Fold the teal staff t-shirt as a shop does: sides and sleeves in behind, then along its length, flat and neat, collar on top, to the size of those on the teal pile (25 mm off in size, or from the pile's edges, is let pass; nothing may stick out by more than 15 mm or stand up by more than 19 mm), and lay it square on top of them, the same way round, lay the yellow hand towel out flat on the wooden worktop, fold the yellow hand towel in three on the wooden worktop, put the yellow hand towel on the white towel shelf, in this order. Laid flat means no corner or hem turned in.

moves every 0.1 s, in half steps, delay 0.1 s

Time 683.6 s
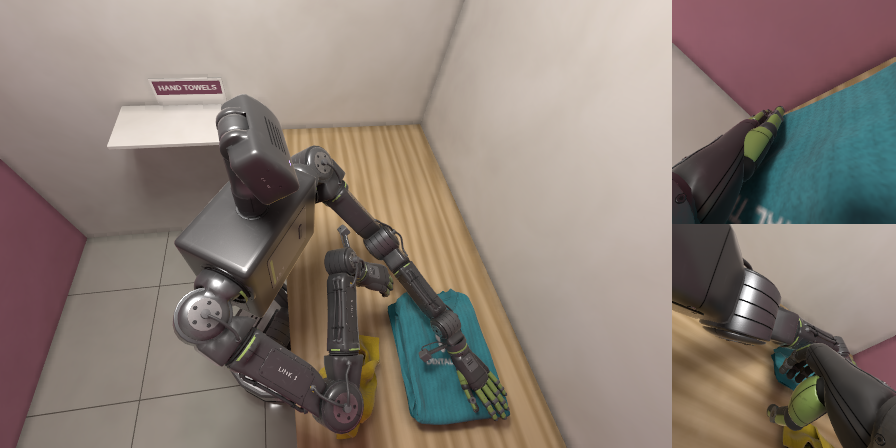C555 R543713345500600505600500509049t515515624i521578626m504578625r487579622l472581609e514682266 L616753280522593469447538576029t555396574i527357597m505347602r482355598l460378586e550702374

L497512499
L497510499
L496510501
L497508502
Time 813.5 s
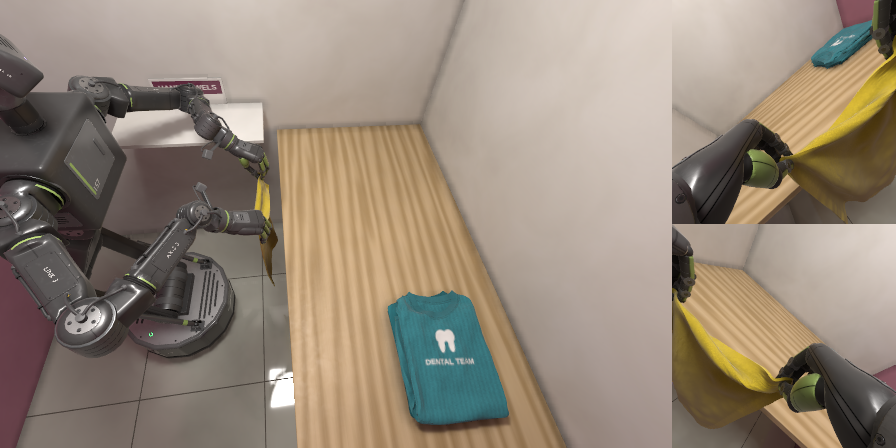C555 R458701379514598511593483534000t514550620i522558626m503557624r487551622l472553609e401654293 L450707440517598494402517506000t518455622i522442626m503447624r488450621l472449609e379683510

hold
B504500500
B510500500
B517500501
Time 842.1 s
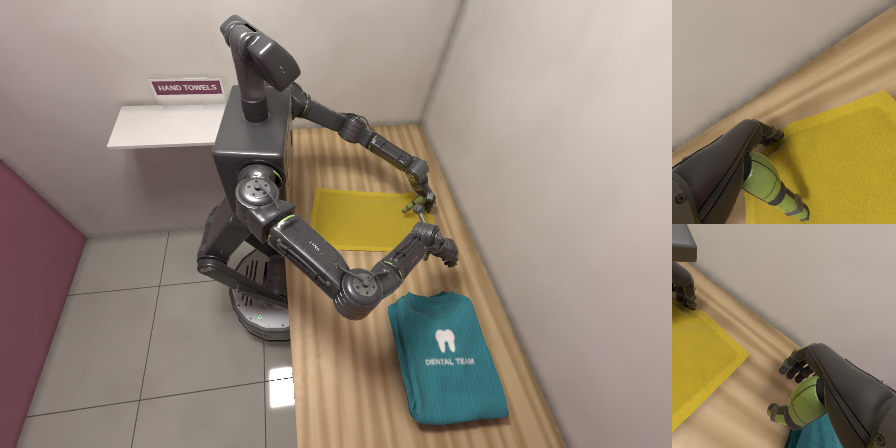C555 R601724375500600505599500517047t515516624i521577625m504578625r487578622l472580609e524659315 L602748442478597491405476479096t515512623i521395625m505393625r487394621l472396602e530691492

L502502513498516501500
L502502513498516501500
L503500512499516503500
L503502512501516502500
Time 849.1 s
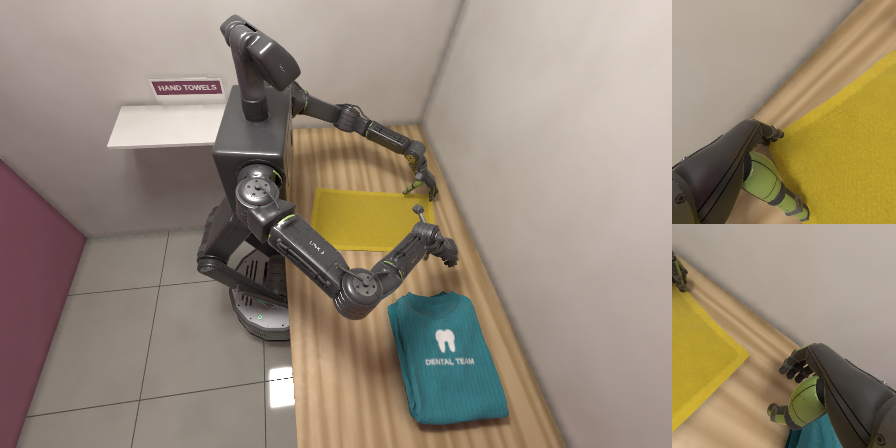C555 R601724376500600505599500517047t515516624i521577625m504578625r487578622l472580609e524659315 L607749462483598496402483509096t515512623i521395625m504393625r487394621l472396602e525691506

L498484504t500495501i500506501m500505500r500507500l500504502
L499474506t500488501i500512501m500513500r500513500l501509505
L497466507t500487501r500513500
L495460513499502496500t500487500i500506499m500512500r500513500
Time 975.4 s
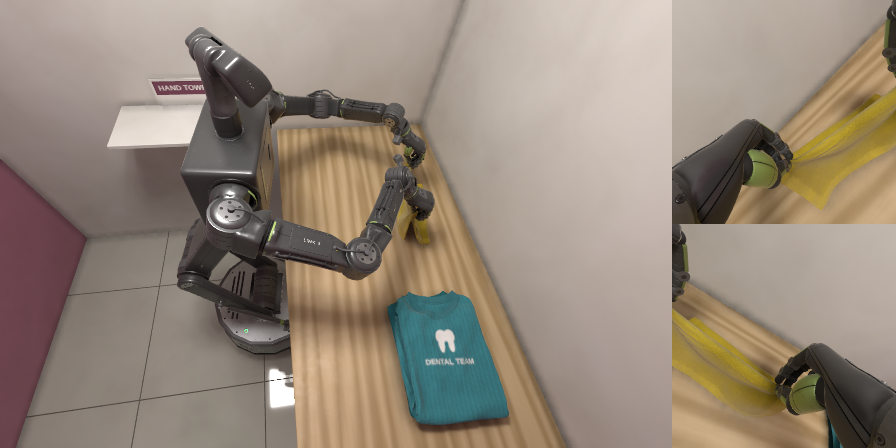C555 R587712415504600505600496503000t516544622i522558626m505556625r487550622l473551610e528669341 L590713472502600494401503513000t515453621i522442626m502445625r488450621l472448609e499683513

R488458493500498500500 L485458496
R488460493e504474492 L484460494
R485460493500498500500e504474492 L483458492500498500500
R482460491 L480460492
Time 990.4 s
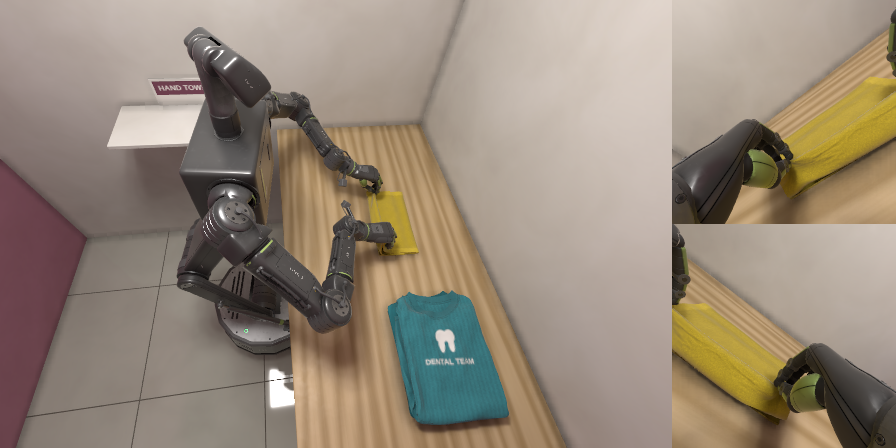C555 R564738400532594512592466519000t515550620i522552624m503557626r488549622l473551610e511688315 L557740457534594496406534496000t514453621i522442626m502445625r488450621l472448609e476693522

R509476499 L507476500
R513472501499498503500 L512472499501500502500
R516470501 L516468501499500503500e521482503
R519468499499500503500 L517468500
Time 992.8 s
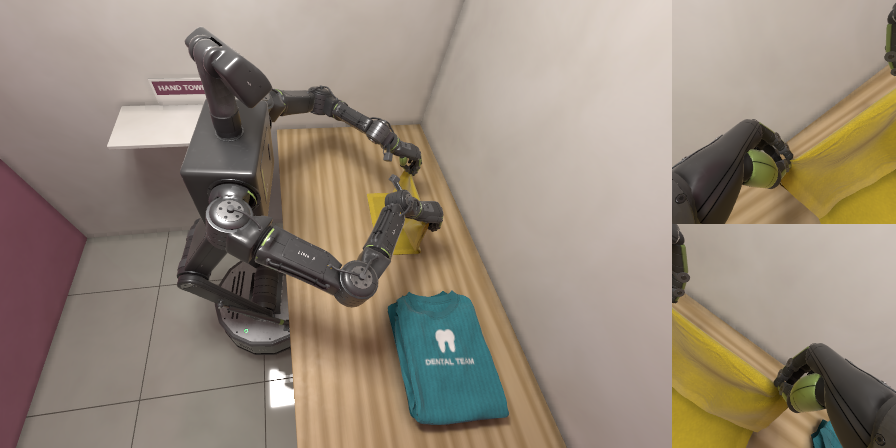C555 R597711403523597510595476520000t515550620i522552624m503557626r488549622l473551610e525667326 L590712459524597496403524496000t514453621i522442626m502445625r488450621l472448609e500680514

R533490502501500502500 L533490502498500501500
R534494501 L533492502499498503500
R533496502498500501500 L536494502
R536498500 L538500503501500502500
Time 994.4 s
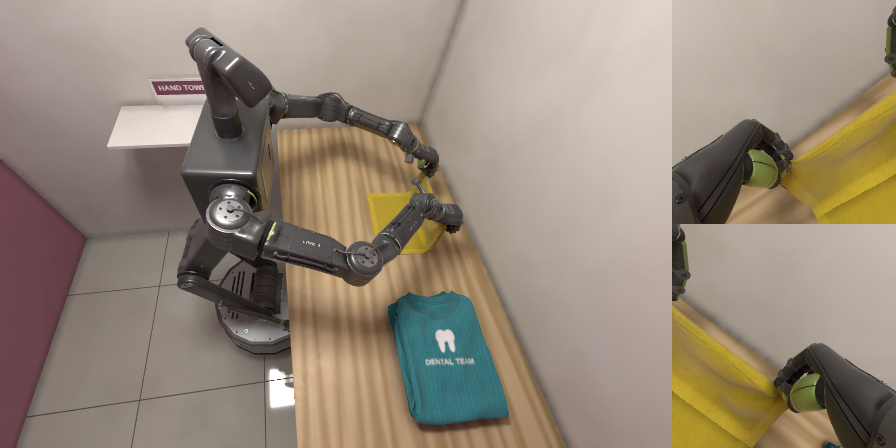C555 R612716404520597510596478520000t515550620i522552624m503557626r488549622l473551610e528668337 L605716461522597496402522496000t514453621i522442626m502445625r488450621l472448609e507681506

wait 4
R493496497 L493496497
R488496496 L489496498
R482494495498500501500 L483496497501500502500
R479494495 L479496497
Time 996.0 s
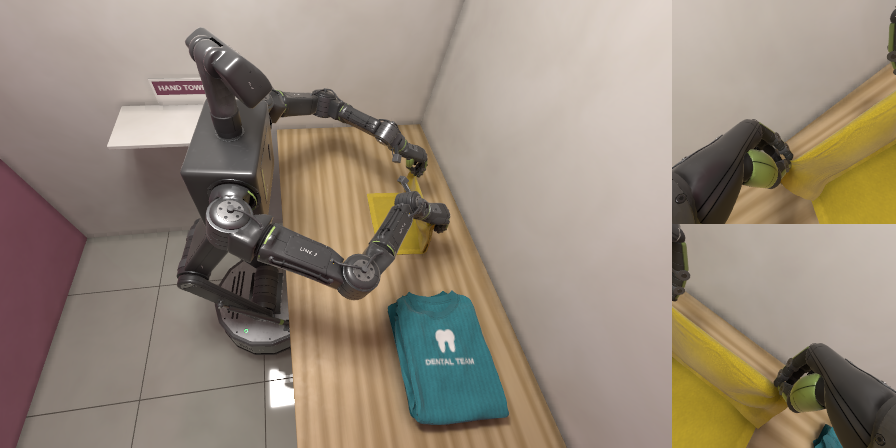C555 R599715403520598509596479520000t515550620i522552624m503557626r488549622l473551610e525669327 L592715460521598496402521495000t514453621i522442626m502445625r488450621l472448609e501681513

R469498497 L468498495
R471498496502500499500 L469498494501500497500
R471498496 L469498497
R469498494 L469498497
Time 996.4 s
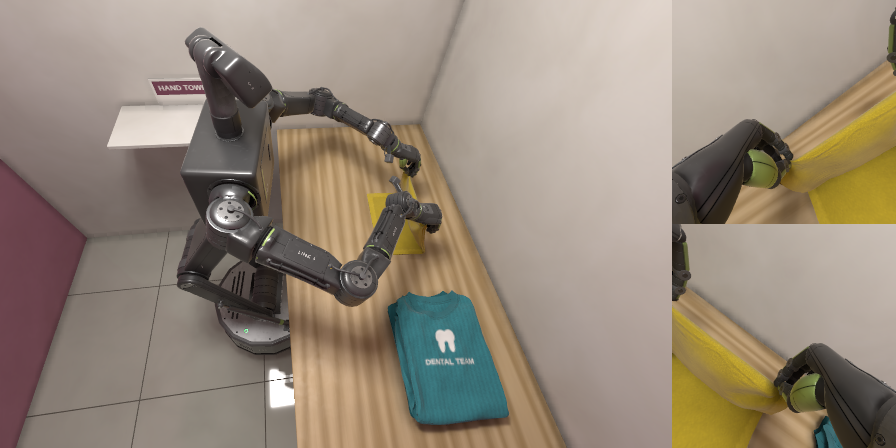C555 R593715403520597510596478520000t515550620i522552624m503557626r488549622l473551610e523670324 L586716459522597496403522495000t514453621i522442626m502445625r488450621l472448609e497682516

R469500497e496500491 L472500498
R471504496499500498500e495500489 L471504496499500498500
R472508495e494504487 L472508495
R471512496 L473512496
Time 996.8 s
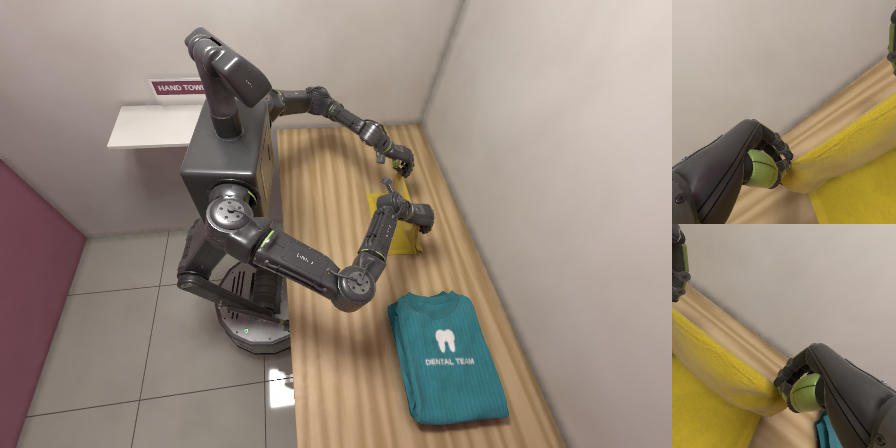C555 R586716402521597510595477520000t515550620i522552624m503557626r488549622l473551610e522671321 L579717459523597496403523495000t514453621i522442626m502445625r488450621l472448609e493683518

R472512498502500499500 L473514496502500499500
R473510496 L473514496
R475514495501500497500 L473516496501502497500
R475516495 L476514497
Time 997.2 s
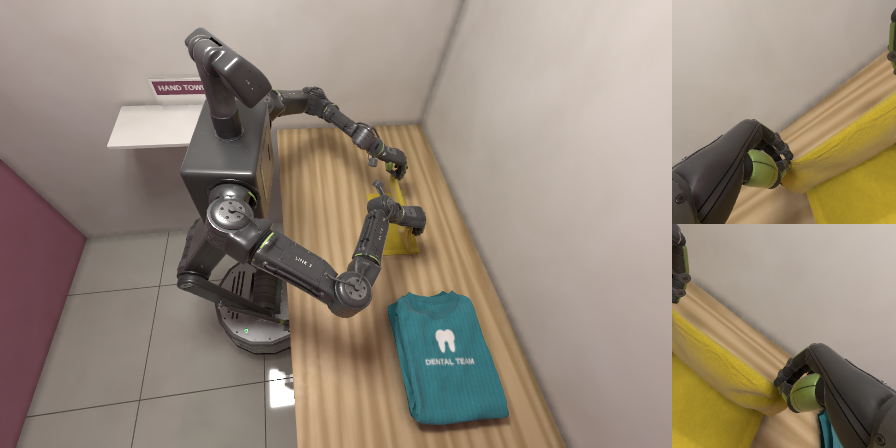C555 R581719401523597510595476520000t515550620i522552624m503557626r488549622l473551610e520674319 L574720458525597496403524495000t514453621i522442626m502445625r488450621l472448609e490685520

R476516497501500497500 L476516497501500497500
R478518496 L476518497
R478520496501500497500 L478520496501500497500e489504505
R479520497 L479520497
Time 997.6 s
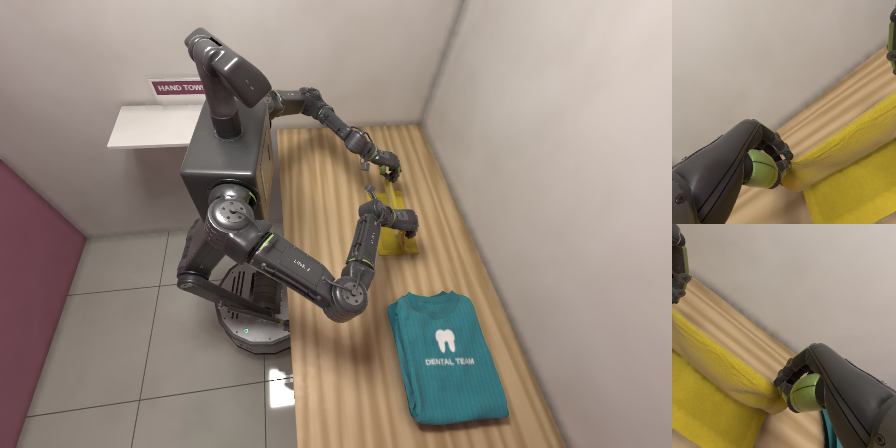C555 R577723401524596510595474520000t515550620i522552624m503557626r488549622l473551610e518677317 L570724458526596496404526495000t514453621i522442626m502445625r488450621l472448609e487686521

R479520497501500497500 L479518497501500497500
R478520496 L479518497
R478520496501500497500e492510496 L479520497501500497500
R479518497 L479520497
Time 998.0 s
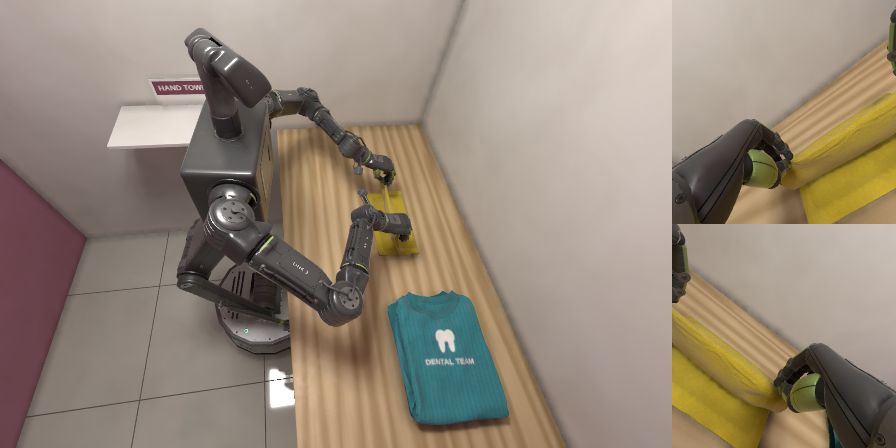C555 R572728401526596511594472520000t515550620i522552624m503557626r488549622l473551610e516680316 L566729458528596496404528496000t514453621i522442626m502445625r488450621l472448609e483688522

R479520497501500497500 L479520497501500497500
R479522497 L481520496
R481522496501500497500 L482520498501500497500
R482520498 L482522498499500496500
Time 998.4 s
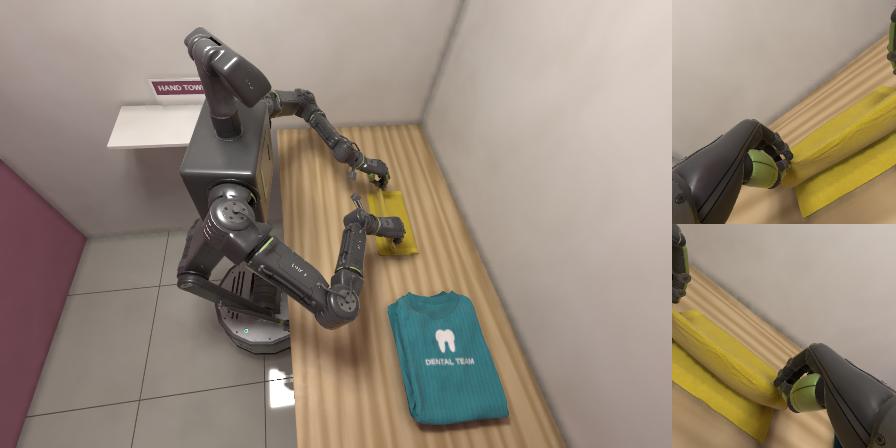C555 R568733400528595511594470520000t515550620i522552624m503557626r488549622l473551610e514684316 L562734457530595496405529496000t514453621i522442626m502445625r488450621l472448609e480690522

R482522498502500496500 L482522498
R483522497 L483520497501500497500
R485520496501500497500 L485518496499500496500
R488516496499500496500 L486516497499500496500
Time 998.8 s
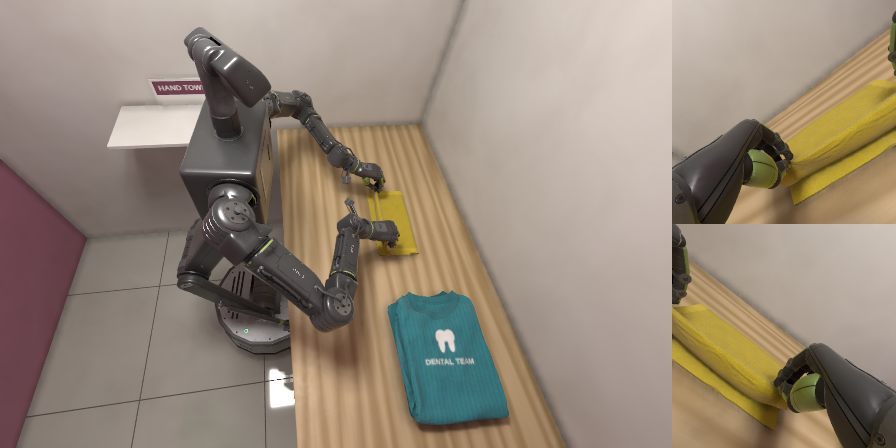C555 R565738400530595512593468519000t515550620i522552624m503557626r488549622l473551610e511688315 L558739457532595496405532496000t514453621i522442626m502445625r488450621l472448609e477692522

R489512498501500497500 L489514498
R492508498 L493508500502500499500
Re503498501
Rt506528482 L497500499
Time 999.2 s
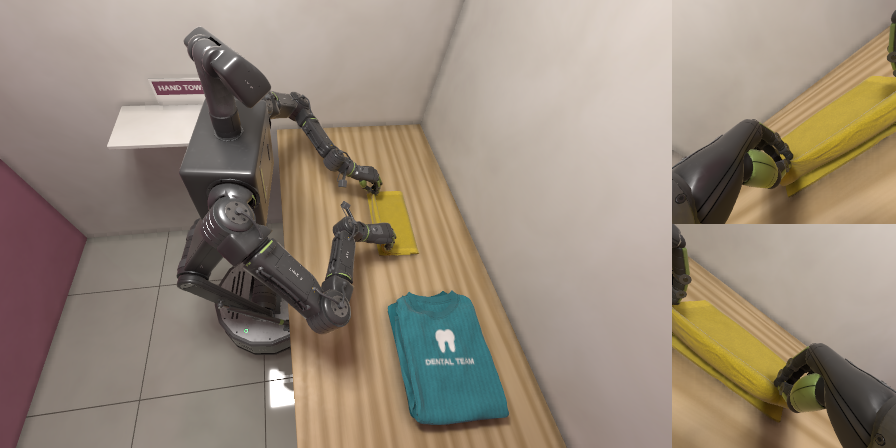C555 R563741400532594512592467519000t515550620i522552624m503557626r488549622l473551610e510689315 L557742457534594496406534496000t514453621i522442626m502445625r488450621l472448609e475694522

L499498498
hold
Rm502485493
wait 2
R500494500 L500492500
R502488499 L502488499
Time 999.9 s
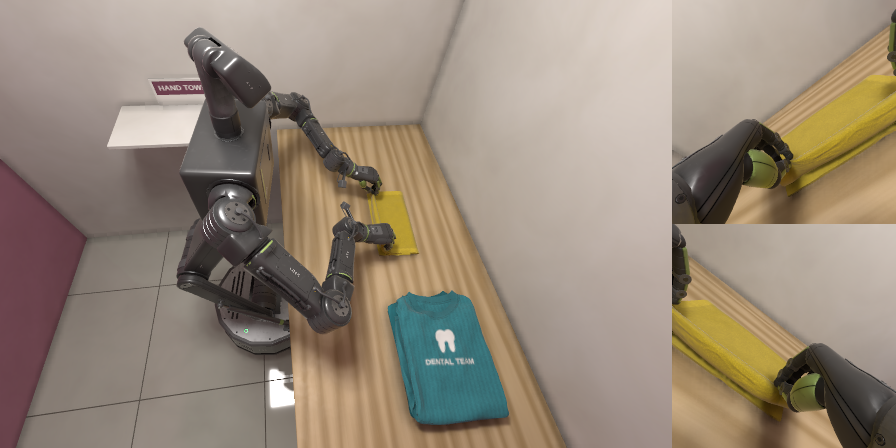C555 R563740400532594512592467519000t515550620i522552624m503557626r488549622l473551610e511689315 L557742457534594496406534496000t514453621i522442626m502445625r488450621l472448609e476693522

R504482499 L504482499
R509478499 L507478500
R510474500 L508474502
R513472501 L510472500499500503500
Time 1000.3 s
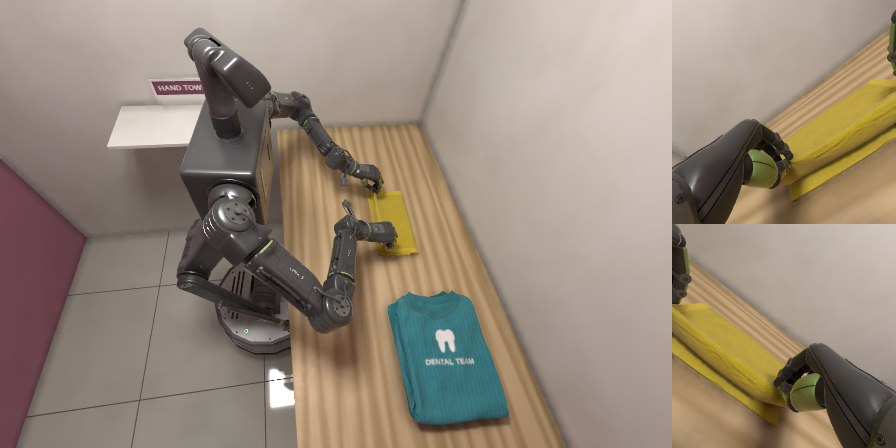C555 R565737400532594512592467519000t515550620i522552624m503557626r488549622l473551610e512687315 L558738457534594496406533496000t514453621i522442626m502445625r488450621l472448609e477692522

R513472501499500503500 L513470501e518484502
R514472500 L514470500e517484500
R517472500 L514472500
R517472500 L516472501498498501500
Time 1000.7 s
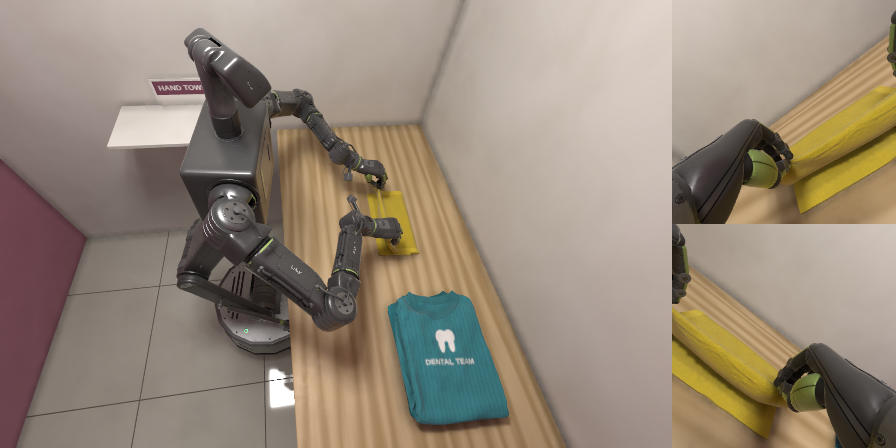C555 R569731401530595512593468519000t515550620i522552624m503557626r488549622l473551610e514683315 L561732457532595496405532496000t514453621i522442626m502445625r488450621l472448609e480689523

R514474500 L517474500499498503500
R517474500499502503500 L517474500
R519476499e515478507 L517476500
R520474501 L518476502501500502500
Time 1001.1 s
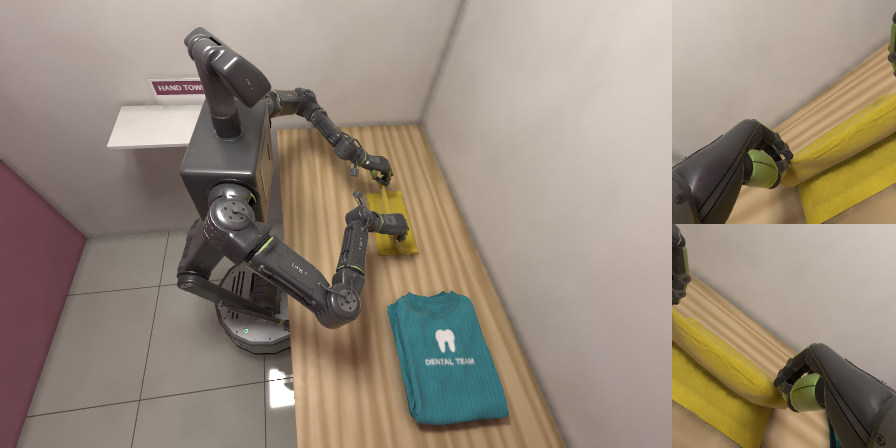C555 R573726401529595511593469519000t515550620i522552624m503557626r488549622l473551610e517680316 L566727458531595496405531495000t514453621i522442626m502445625r488450621l472448609e483687522

R520476501501500502500 L520474501
R522476500499500503500 L522476500499500503500
R522478500 L523476501
R524476500 L523476501501500502500
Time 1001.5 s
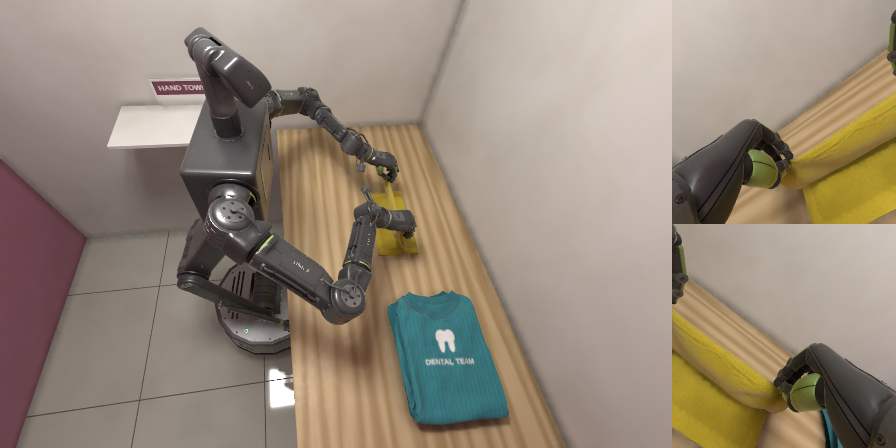C555 R578721401528596511594471519000t515550620i522552624m503557626r488549622l473551610e519676318 L570722458529596496404529495000t514453621i522442626m502445625r488450621l472448609e487686521

R524478500499500503500 L523478501501500502500
R524478500 L524480500
R526480502 L524480500499500503500
R524484500499500503500 L526480502
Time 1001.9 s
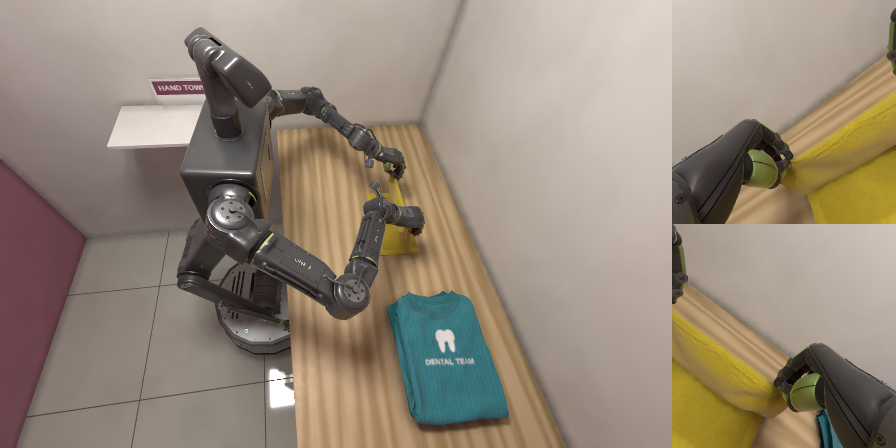C555 R583717402526596511594472519000t515550620i522552624m503557626r488549622l473551610e521673320 L576718458528596496404528495000t514453621i522442626m502445625r488450621l472448609e491684519

R524484500 L526484502
R524484500e511482512 L524484500501500502500e520488491
R526484502500500500500 L524484500
R527484501 L526484502
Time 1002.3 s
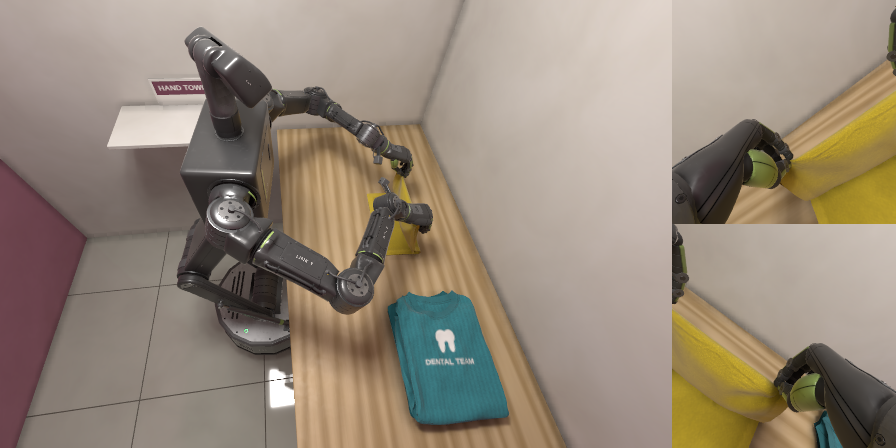C555 R589714402525596510595474519000t515550620i522552624m503557626r488549622l473551610e523670322 L582715459526596496404526495000t514453621i522442626m502445625r488450621l472448609e495682517

R527488501499500503500 L528486502498500501500
R529486500 L527486501499500503500
R529486500 L527488501
R529488500498500501500 L528488502
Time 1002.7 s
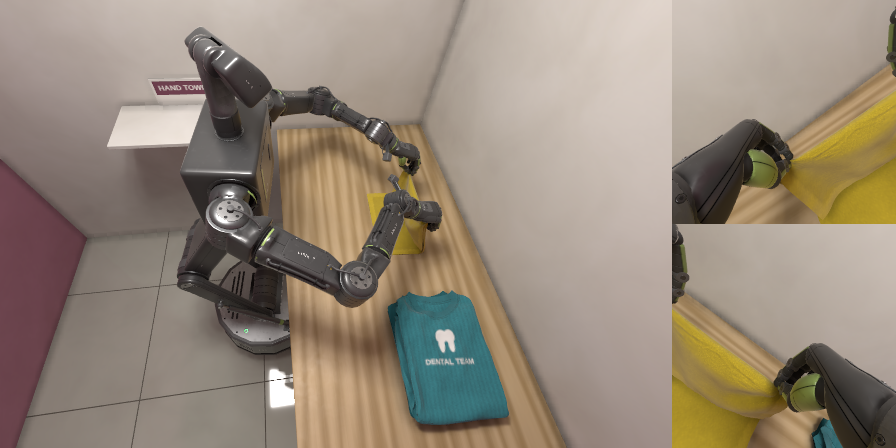C555 R596711403523597510595475519000t515550620i522552624m503557626r488549622l473551610e524668326 L589713460524597496403524495000t514453621i522442626m502445625r488450621l472448609e499681515

R527490501 L528490502498500501500
R527492501501500502500 L528492502499500503500
R530496501 L530494501
R533498502498500501500 L532496500
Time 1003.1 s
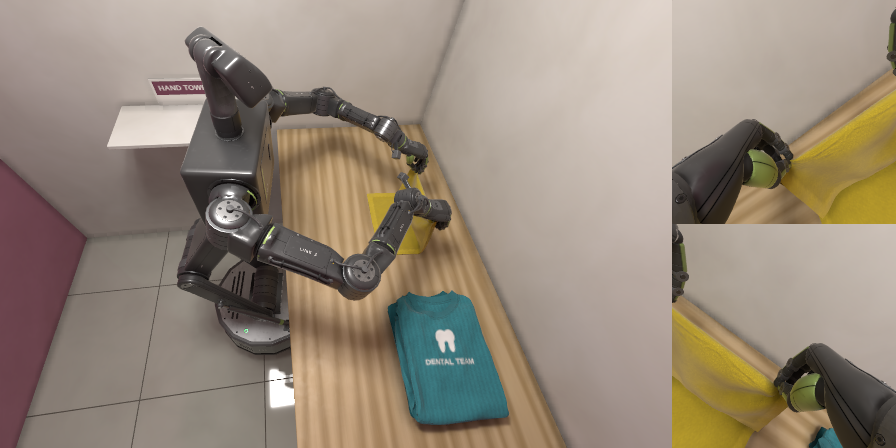C555 R604710404521597510595477520000t515550620i522552624m503557626r488549622l473551610e526667330 L596711460523597495403523495000t514453621i522442626m502445625r488450621l472448609e503680511

R533500499 L533500502501500502500
R532500500500500500500 L533502502
R522504500501502502500 L522504500
R512510499 L510506500500498500500
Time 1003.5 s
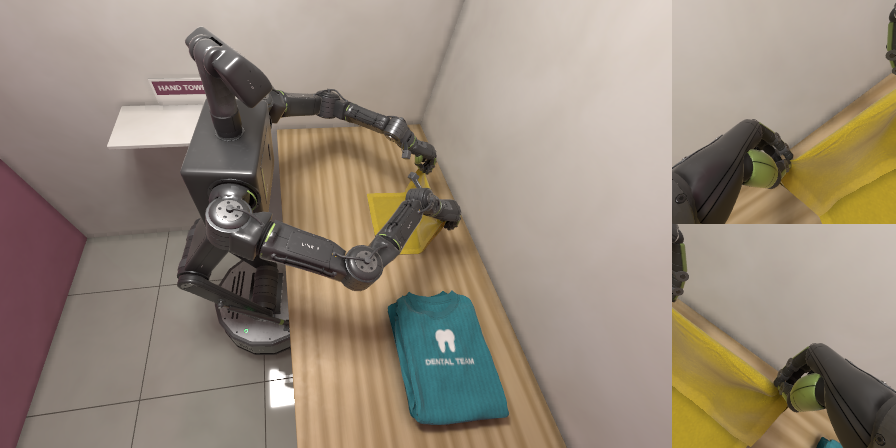C555 R611711404520598510596478519000t515550620i522552624m503557626r488549622l473551610e528666335 L603712461522598496402521495000t514453621i522442626m502445625r488450621l472448609e506679507

R502518499500500500500 L502510499
R493522497e501506504 L496510498
R486512497 L486506497e496500505
R478500496501500497500 L476498497501500497500
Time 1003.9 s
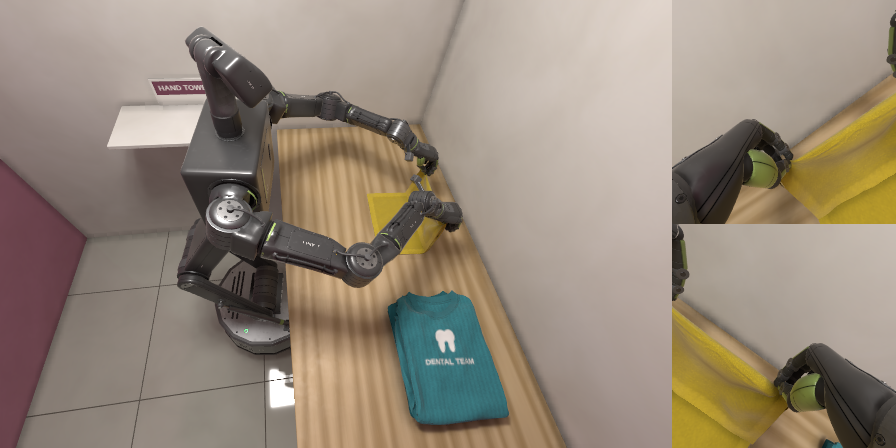C555 R610715404520598509596479520000t515550620i522552624m503557626r488549622l473551610e527667336 L603715461521598496402521495000t514453621i522442626m502445625r488450621l472448609e506680507

R467496494 L469494497
R459498494 L461498495
R461498495 L461496495
R462498494501500497500 L463496496501500497500
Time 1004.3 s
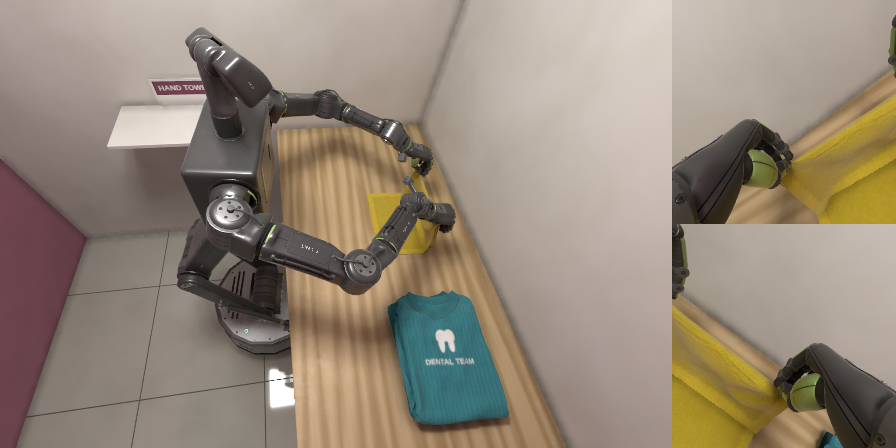C555 R603715403521597510595477519000t515550620i522552624m503557626r488549622l473551610e526669330 L596714460523597496403523495000t514453621i522442626m502445625r488450621l472448609e502681511

R465498495 L465498495
R468498495 L466498496
R471498496 L472496498
R475498495500500500500 L476498497499500498500
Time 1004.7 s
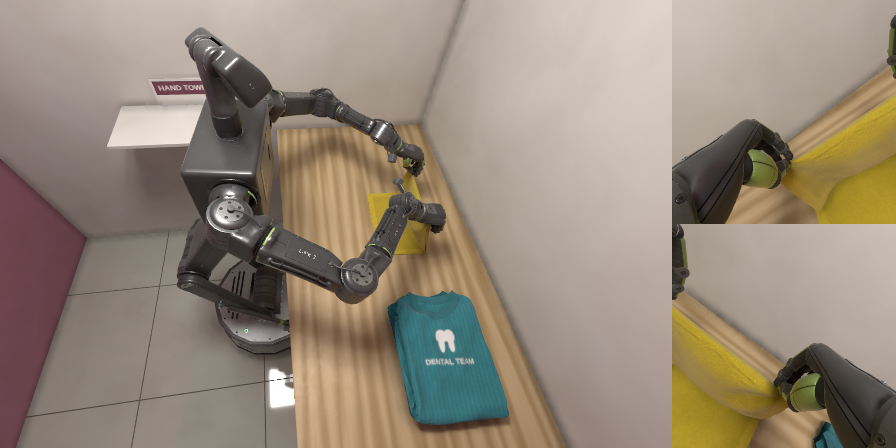C555 R597715403523597510595476519000t515550620i522552624m503557626r488549622l473551610e524670326 L590714460524597496403524495000t514453621i522442626m502445625r488450621l472448609e498682515

R481498496 L481498496
R486498497502500499500 L486498497
R492498498 L492498498
hold
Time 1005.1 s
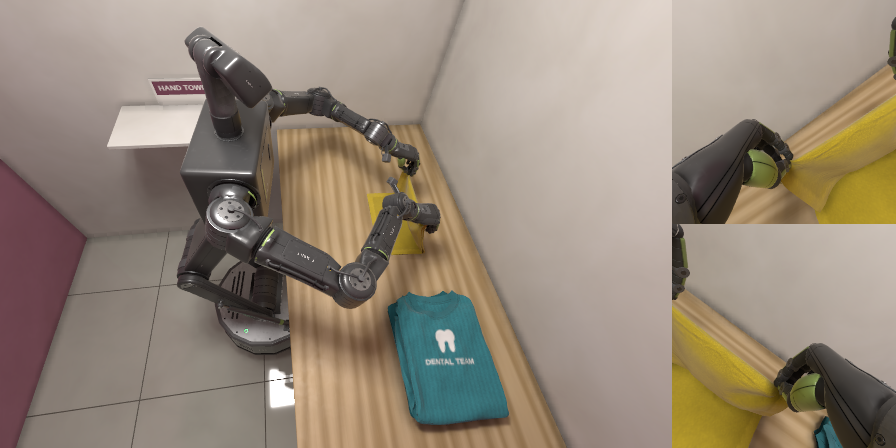C555 R593715403523597511595475519000t515550620i522552624m503557626r488549622l473551610e523671324 L586714459525597495403525495000t514453621i522442626m502445625r488450621l472448609e497682516

hold
hold
hold
hold
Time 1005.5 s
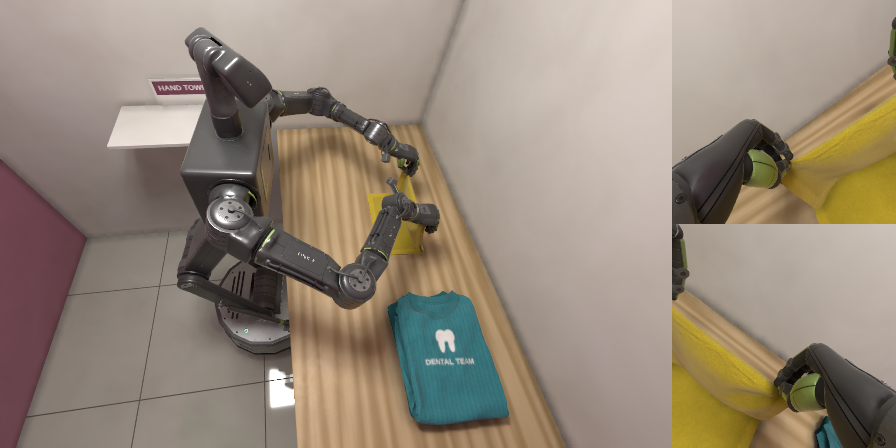C555 R593715403523597511595475519000t515550620i522552624m503557626r488549622l473551610e523671324 L586715459525597495403524495000t514453621i522442626m502445625r488450621l472448609e497682516

hold
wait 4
R493500497 L494500499
R491504497 L492504498
R488508496498500501500 L488506496503500501500
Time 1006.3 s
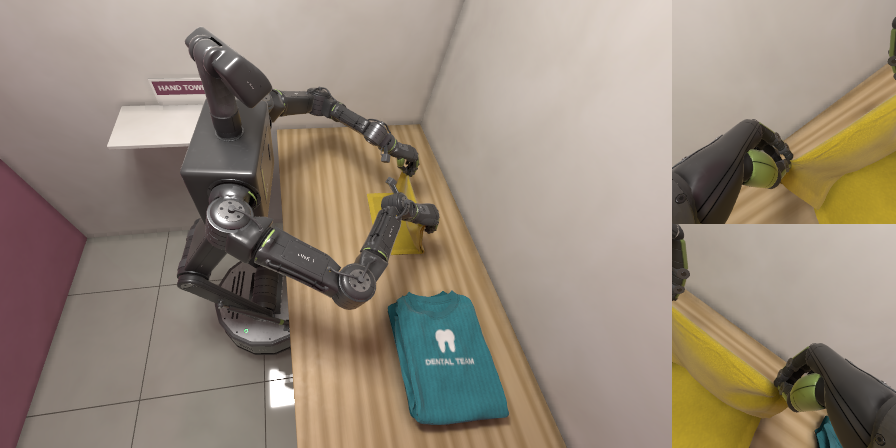C555 R593716403523597511595475519000t515550620i522552624m503557626r488549622l473551610e523671324 L586715459525597495403524495000t514453621i522442626m502445625r488450621l472448609e496682516

R486510497e500500500 L485510496503502501500
R483512497e498502497 L482514498
R481514496e497506495 L480516499
R479518497 L481518496
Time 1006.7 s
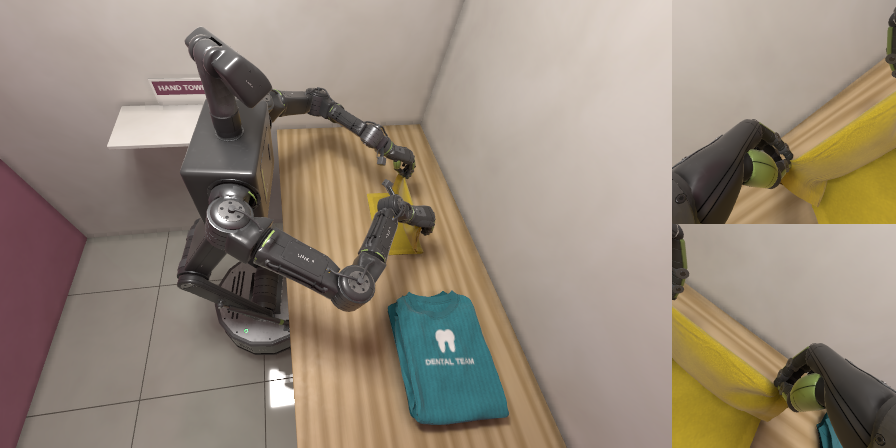C555 R589719402523597510595476519000t515550620i522552624m503557626r488549622l473551610e522672323 L582719459524597496403524496000t514453621i522442626m502445625r488450621l472448609e494684517

R481518496499500498500 L483520497501500497500
R482518498501500497500 L483518497
R483518497 L482518498e489504505
R482518495 L482518498501500497500e489504505
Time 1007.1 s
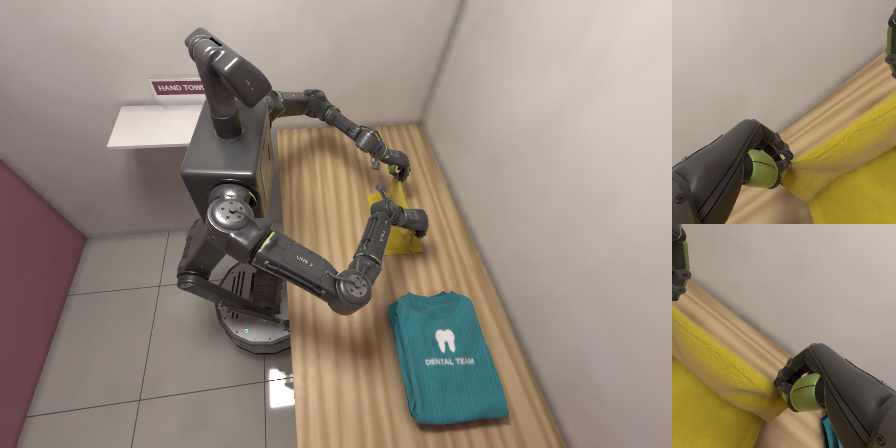C555 R586723402524597510595474519000t515550620i522552624m503557626r488549622l473551610e521675322 L579723459526597496403525496000t514453621i522442626m502445625r488450621l472448609e491685518

R479516497501500497500 L481520496e488508503
R479516497 L481518496501500497500e488510503
R481516496501500497500 L479516497
R479516497 L479518497501500497500
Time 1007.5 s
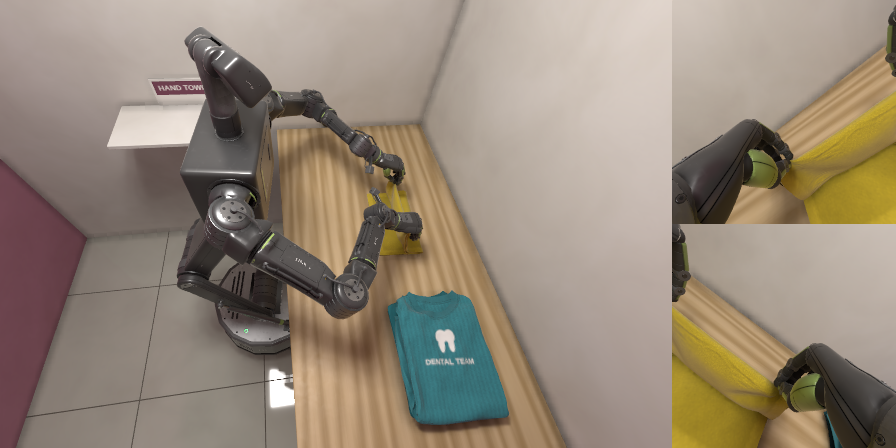C555 R581728402526596510594472519000t515550620i522552624m503557626r488549622l473551610e519678320 L574728458528596497404527496000t514453621i522442626m502445625r488450621l472448609e488687519

R479514497501500497500 L479518497
R478514496 L479518497501500497500
R479514495 L479518497
R479516497501500497500 L481516496499500498500
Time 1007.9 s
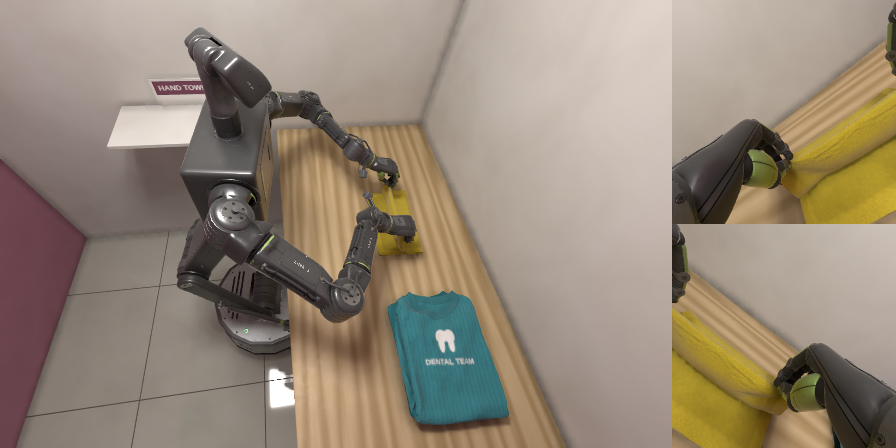C555 R578731401527596510594472519000t515550620i522552624m503557626r488549622l473551610e517681319 L571732458529596497404529496000t514453621i522442626m502445625r488450621l472448609e485689520

R479516497 L478516496501500497500
R478516496501500497500 L478516496501500497500
R476516497 L479516497501500497500
R476516497501500497500 L479516497
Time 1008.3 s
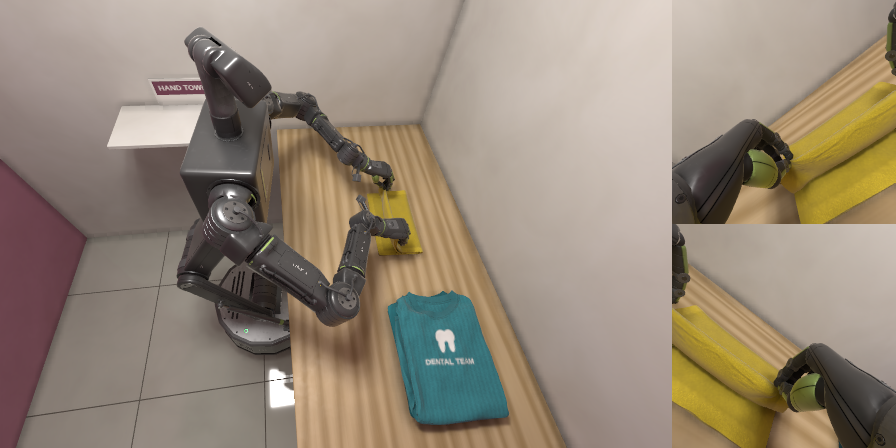C555 R573735401529595511593470519000t515550620i522552624m503557626r488549622l473551610e515685318 L566736458531595497405531496000t514453621i522442626m502445625r488450621l472448609e482691520

R478518496 L478516496501500497500
R479516497501500497500e492508496 L478516496
R479516497 L477514499501500497500
R478516496502500499500 L477516499
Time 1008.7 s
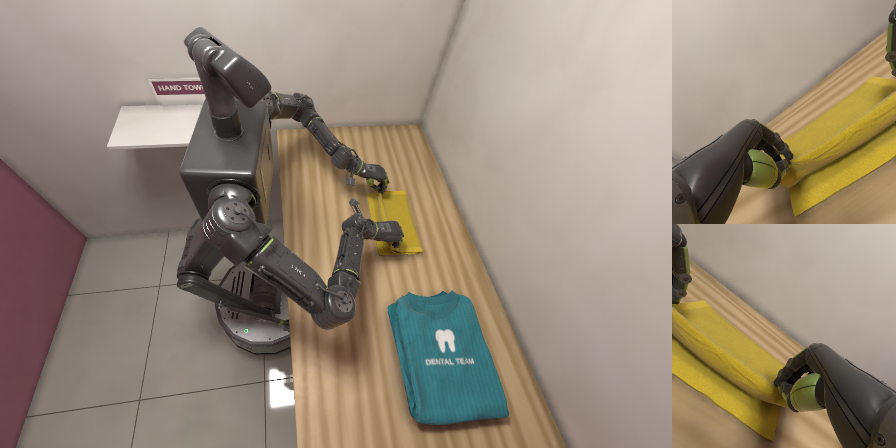C555 R569739401531595511593468519000t515550620i522552624m503557626r488549622l473551610e513688317 L562740457533595497405532496000t514453621i522442626m502445625r488450621l472448609e478693521

R478516496502500499500 L479516497501500497500
R481514496501500497500 L481512496
R484512499 L483510497499500498500
R487508499 L489508498
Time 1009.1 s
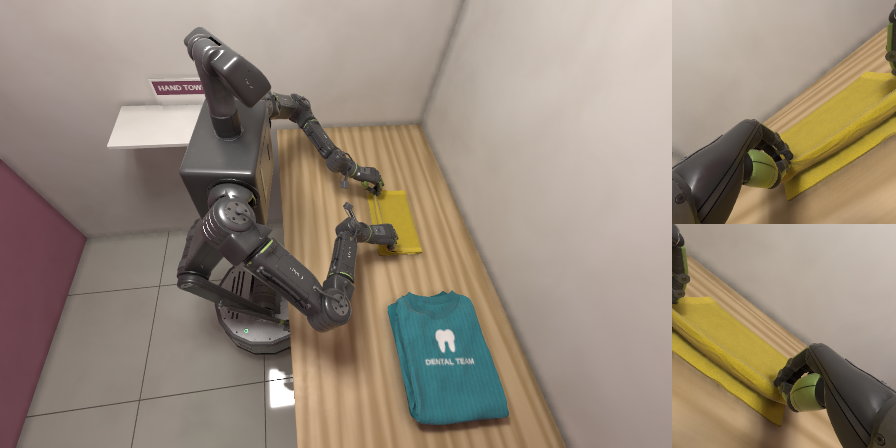C555 R565742400532594511592466519000t515550620i522552624m503557626r488549622l473551610e510691316 L558743457534594497406534496000t514453621i522442626m502445625r488450621l472448609e475695521

R490504500 L492506498
R493502497 L494502499
hold
hold
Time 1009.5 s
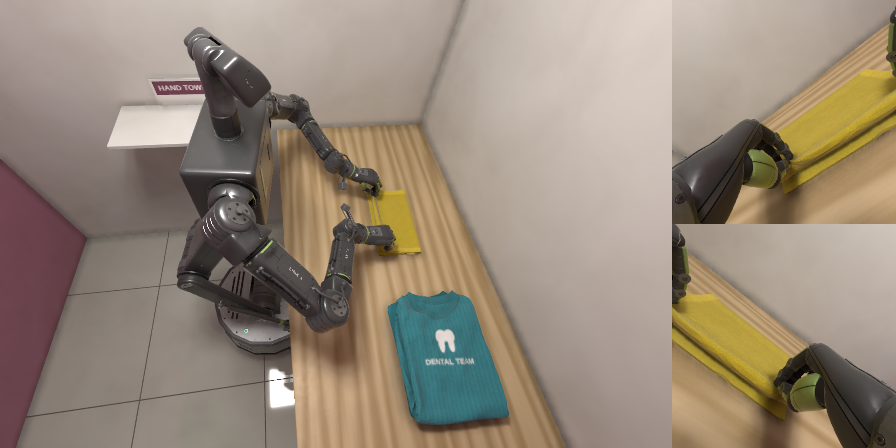C555 R564744400532594511592466519000t515550620i522552624m503557626r488549622l473551610e510691316 L557745457534594496406534496000t514453621i522442626m502445625r488450621l472448609e475695521

hold
L497498499
R497500499502500499500 L497500499
R494502499 L496502498
R493502497 L493502497
R493502497 L492504498
